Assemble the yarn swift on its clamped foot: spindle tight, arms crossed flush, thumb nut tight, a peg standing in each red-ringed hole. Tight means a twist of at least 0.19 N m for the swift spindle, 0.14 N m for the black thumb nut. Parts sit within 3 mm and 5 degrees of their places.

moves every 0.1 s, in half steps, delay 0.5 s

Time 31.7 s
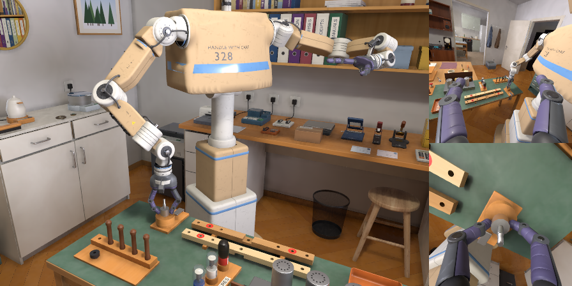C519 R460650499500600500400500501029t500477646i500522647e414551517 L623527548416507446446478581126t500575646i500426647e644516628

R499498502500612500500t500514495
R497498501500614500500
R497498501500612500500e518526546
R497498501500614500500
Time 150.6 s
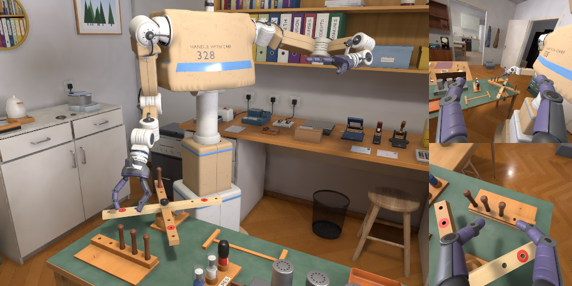C519 R435632470487576437402500520056t500464646i500536647e438570572 L606527559417507445445478581126t500575646i500426647e627516639

hold
R496512494t500512500i500488500
R493530486
R491546479t500508500i500492500
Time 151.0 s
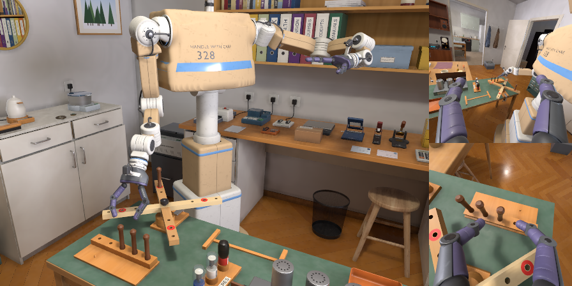C519 R434634467486576437403500523056t500464646i500536647e439571569 L606527560417507445445478581126t500575646i500426647e627516639

R491552475499500502500t500505499i500492498
R493550475t500502500i500497500
R493542480t500506499i500491498
R493528486t500499500i500501500
R495518491t500506499i500491498
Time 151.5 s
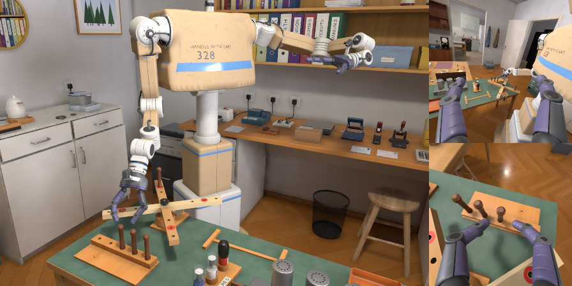C519 R434640465486576437403500523035t500474646i500526647e439571564 L606527559417507445445478581126t500575646i500426647e627516639

R495508496t500498501i500503501
hold
Rt500497501
hold
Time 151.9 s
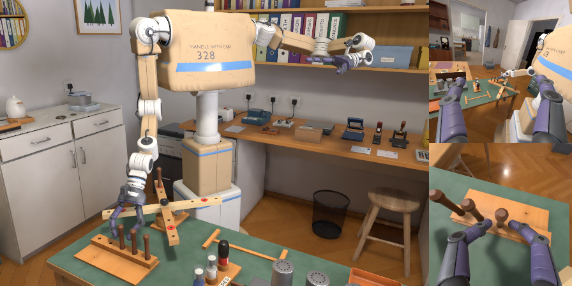C519 R433650460485576437403499523025t500478645i500520645e439572556 L606527559416507445445478581126t500575646i500426647e627516639

Rt500505500i500496500
R499500502503500499500
Rt500505500
Rt500505500i500496500
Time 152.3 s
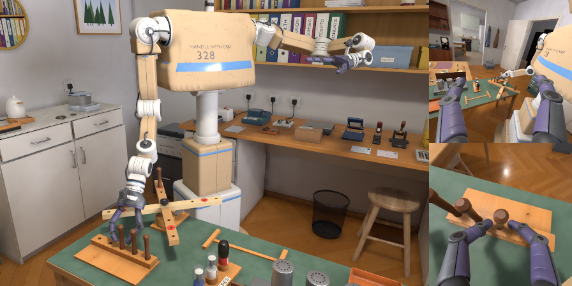C519 R432651459485576437403500523029t500477646i500522646e439571554 L606527560416507445445478581126t500575646i500426647e627516639

Rt500505500i500496500
Rt500505500i500496500
Rt500505500i500496500
Rt500505500i500496500
Rt500503498i500495498
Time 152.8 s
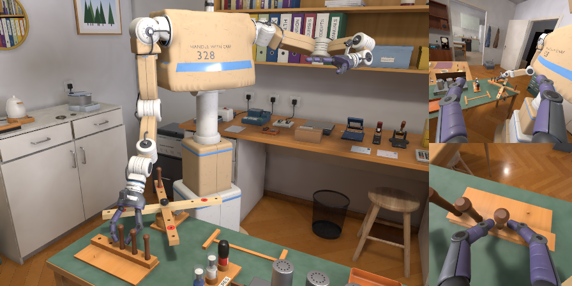C519 R432651459485577438403500523020t500482646i500519646e439571554 L606527559416507445445478581126t500575646i500426647e627516639

Rt500509495i500486494
Rt500515492i500477489
Rt500516492i500476488
R497486501
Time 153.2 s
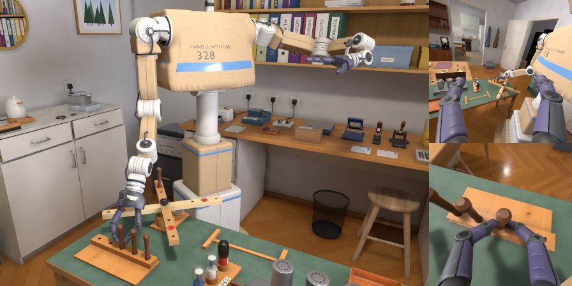C519 R432651459485577438403500523011t500487647i500515647e439571554 L606527559416507445445478581126t500575646i500426647e627516639

R499472502
R499460502
R497452501
R494450508500504500500e495500524
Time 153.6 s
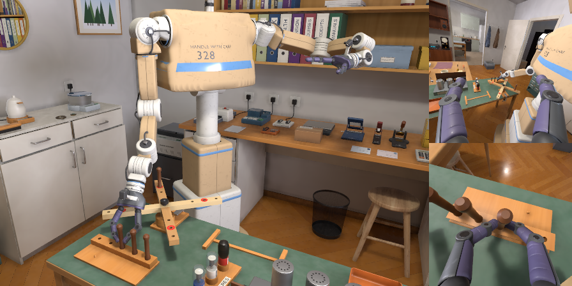C519 R432651459485577438403500523008t500489645i500514646e439571554 L606527559416507445445478581126t500575646i500426647e627516639

R494456521501506498500
R487460542501512498500
R482462560500518500500
R483466569499520502500
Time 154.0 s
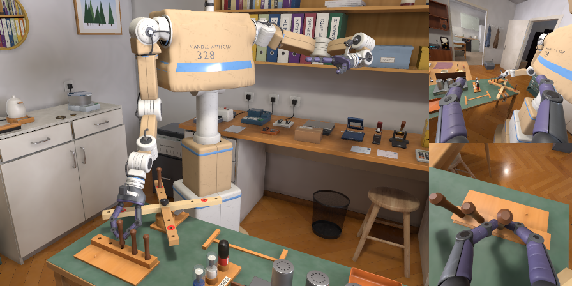C519 R433646460485577438403500523008t500489645i500513646e439572557 L606527559416507445445478581126t500575646i500426647e627516639

R482470566499520502500e506490550
R481472568500522500500e487490549
R479472572500522500500e477488547
R484480560500518500500e479490535
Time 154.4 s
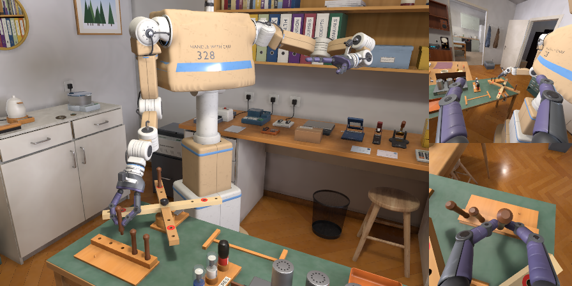C519 R431637464483577439404500527008t500489645i500513646e439571564 L606527559416507445445478581126t500575646i500426647e627516639

R488488545500514500500e485492522
R492502525500508500500e490498509
R494514508
R495514502
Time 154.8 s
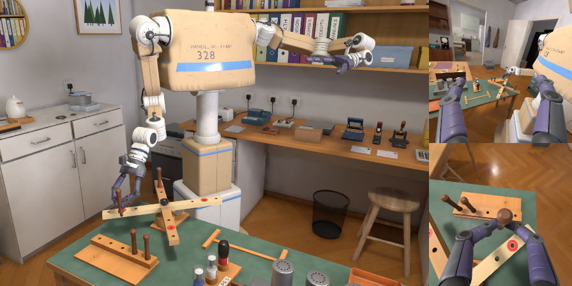C519 R427629481472577443410500543008t500489645i500513646e438568579 L606527560416507445445478581126t500575646i500426647e627516639

hold
hold
hold
R499504502501500503500
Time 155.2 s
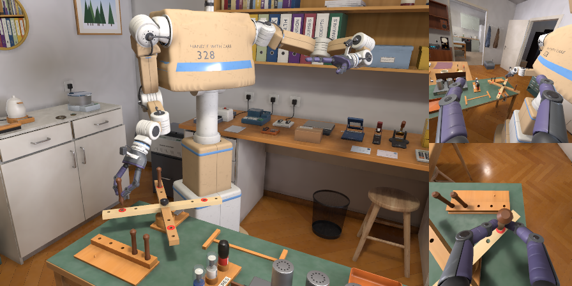C519 R425628489468577445414500551008t500489645i500513646e435568583 L606527560416507445445478581126t500575646i500426647e627516639

R502510501502500505500
R500512500
R498514499
R497514501
R497510501
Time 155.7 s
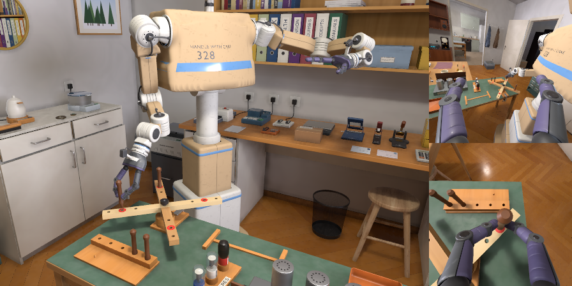C519 R425629490468577445414500551008t500489645i500513646e435568582 L606527560416507445445478581126t500575646i500426647e627516639

R497506501
hold
hold
hold
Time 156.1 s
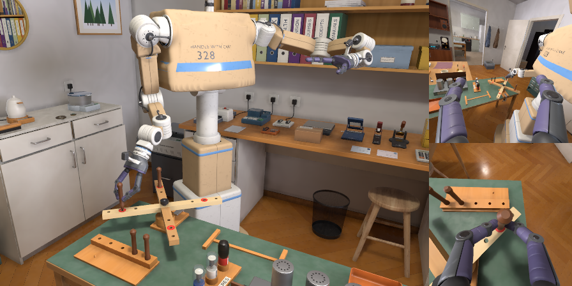C519 R426632490466577446414498551008t500489645i500513646e436568581 L606527559416507445445478581126t500575646i500426647e627516639

hold
R497500501
R497504501
R498506499
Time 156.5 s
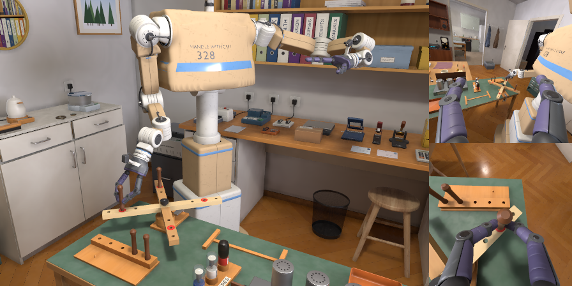C519 R426634490466577446414498551008t500489645i500513646e436568581 L606527559416507445445478581126t500575646i500426647e627516639

R498508499
R497508501
R497506501
hold
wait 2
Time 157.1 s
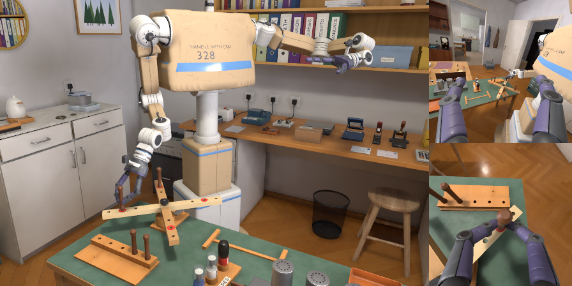C519 R426635490466577446414498551008t500489645i500513646e436568581 L606527560416507445445478581126t500575646i500426647e627516639

Rt500508497i500487495
Rt500500499i500499500
Rt500498500i500502500
Rt500496500i500504500
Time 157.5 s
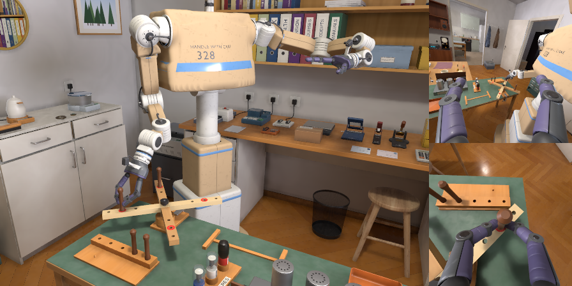C519 R426636489466577446414498551008t500489645i500514646e436568580 L606527559416507445445478581126t500575646i500426647e627516639

Rt500489500i500510500
Rt500489500i500510500
Ri500506500
hold
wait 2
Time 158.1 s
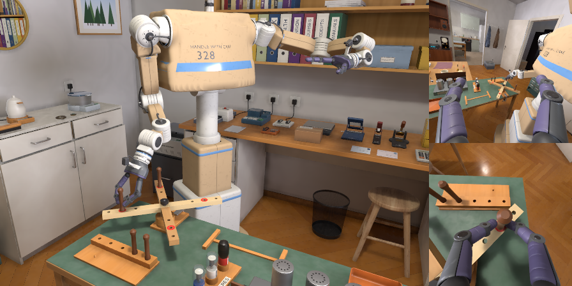C519 R426636490466577446414498551015t500485645i500517646e436568580 L606527559416507445445478581126t500575646i500426647e627516639

Rt500500501
R497496501t500494501i500506501
R501482507t500488500i500512500
R507466516t500489500i500511500
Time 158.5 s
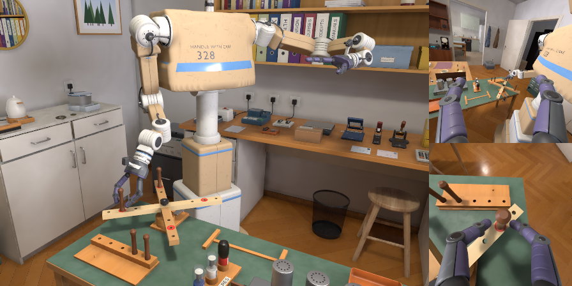C519 R426636490466577446414498551032t500475645i500524646e436568580 L606527559416507445445478581126t500575646i500426647e627516639

R511450522e497494514
R513438521t500498500e492496510
R510440506500496500500e501498503
R509446489500490500500e507502492
R511456474500486500500e505506483
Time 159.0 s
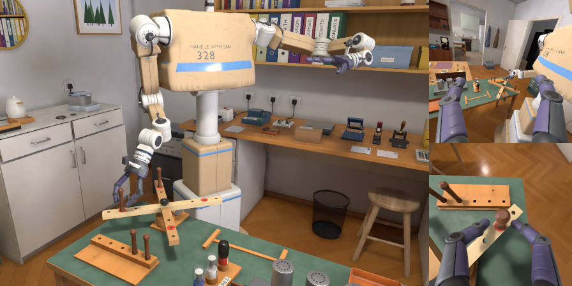C519 R426634491466577446414498551047t500467646i500531647e437568583 L606527559416507445445478581126t500575646i500426647e627516639

R512466466500484500500e499508476
R516482457500478500500e482508471
R520498446498472499500
R521518437498468499500
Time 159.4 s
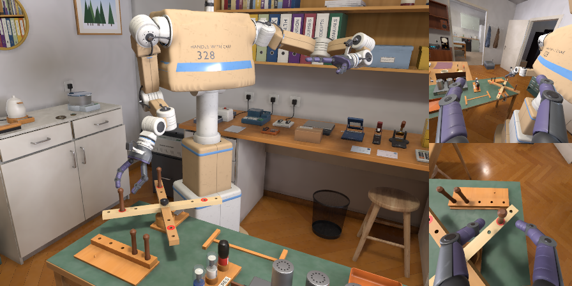C519 R429621493467577445413498549056t500463646i500536646e436567584 L606527560416507445445478581126t500575646i500426647e627516639

R521536439499468497500
R522550440501466498500
R524556441501466498500
R521552448500470496500
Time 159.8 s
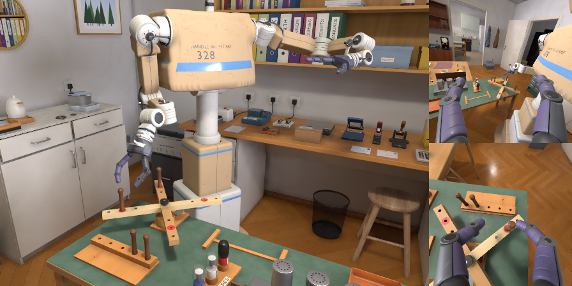C519 R433616486474577442408498538056t500463646i500536646e434568580 L606527559416507445445478581126t500575646i500426647e627516639

R517546457500476496500
R510538470500484496500
R502526484
R499512493
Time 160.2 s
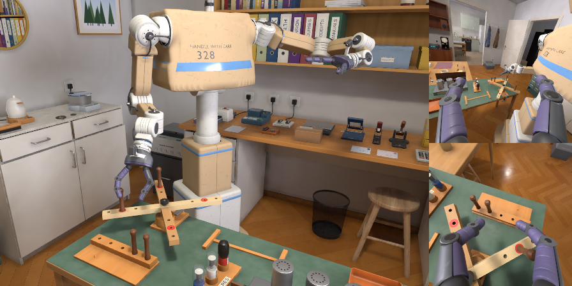C519 R438623472488577437401497515056t500463646i500536646e425569572 L606527559416507445445478581126t500575646i500426647e627516639

hold
hold
R499514493500498500500t500505500i500495500
R497530486t500512500i500488500
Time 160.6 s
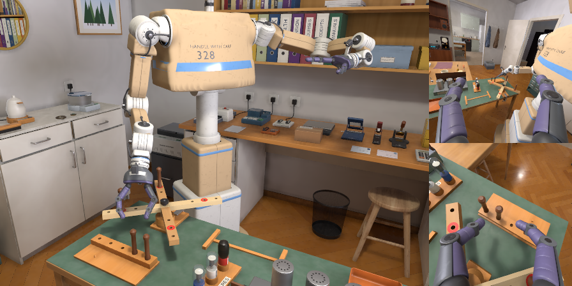C519 R443634462501577436400499498056t500463646i500536646e424570562 L606527559416507445445478581126t500575646i500426647e627516639

R498544478t500512500i500488500
R500550474t500503499i500495499
R499548476501500498500t500508498i500487497
R499540482t500504499i500496499
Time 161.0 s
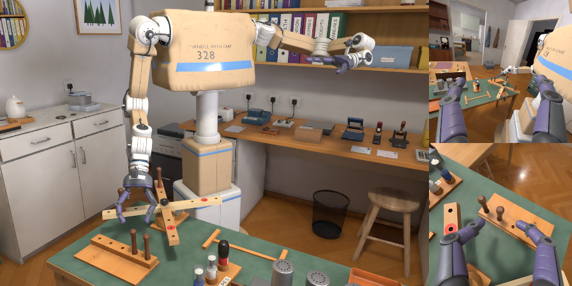C519 R443635462501577436400500498056t500463646i500536646e424570562 L606527560416507445445478581126t500575646i500426647e627516639

R499528487t500510498i500487497
R499518491t500498501i500503501
R497508497i500504502
hold
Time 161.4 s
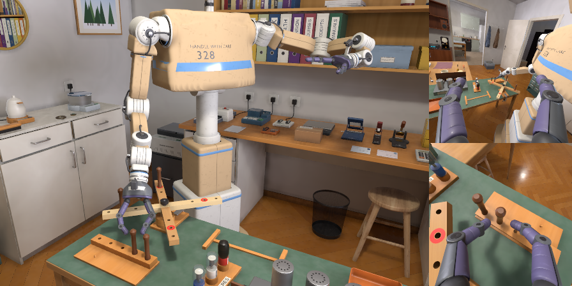C519 R443644457502577436400499497034t500474646i500525646e427571555 L606527559417507445445478581126t500575646i500426647e627516639

Rt500499501
hold
Rt500504500i500495500
R500498500498500499500t500505500
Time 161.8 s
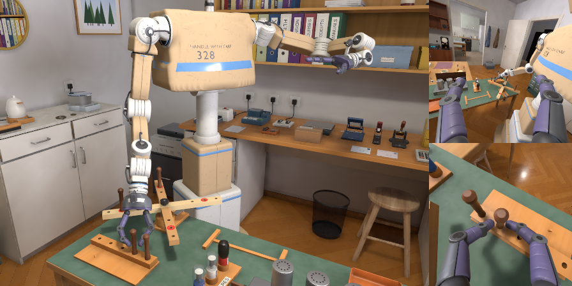C519 R443651454502577436400500497022t500479645i500518645e430570548 L606527559416507445445478581126t500575646i500426647e627516639

Rt500505500i500495500
Rt500505500i500495500
Rt500505500i500495500
Rt500505500i500495500
Rt500505500i500495500
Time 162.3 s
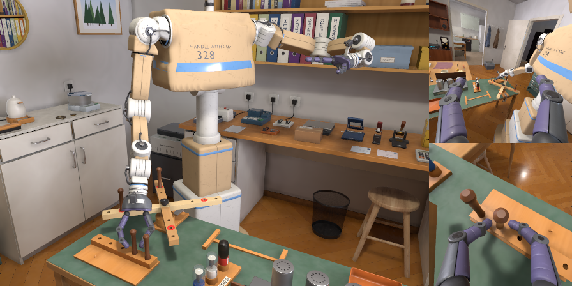C519 R443651454502577436400500497025t500478646i500520647e430570548 L606527559416507445445478581126t500575646i500426647e627516639

Rt500501500i500499500
Rt500506497i500489495
Rt500512494i500480490
Rt500517492i500475487
